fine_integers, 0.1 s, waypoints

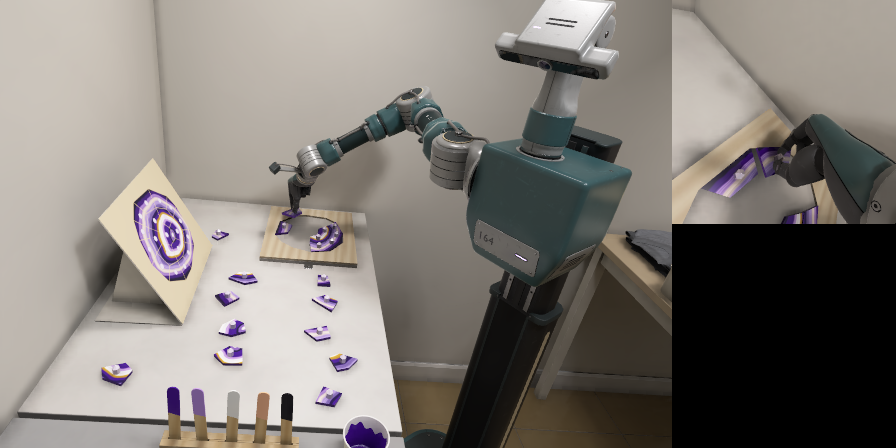R 98 -707 867, 0 1 -100, -31 -95 -1, 1, tips 16 35 124, 17 58 126, 6 45 63, -10 42 56, -22 42 51. Base. Camera 805 391 1512, -55 -69 -47, -81 58 10
9791,-70652,86713,-30952,4997,27,107,1558,3534,12399,1653,5770,12552,633,4512,6303,-1037,4209,5601,-2186,4175,5126,0,0,0

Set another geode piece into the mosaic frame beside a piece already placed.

9425,-71245,84815,-31036,5058,26,0,1624,4692,12074,1807,4602,12138,631,4510,6288,-1058,4233,5568,-2123,4092,5140,-6,-12,1
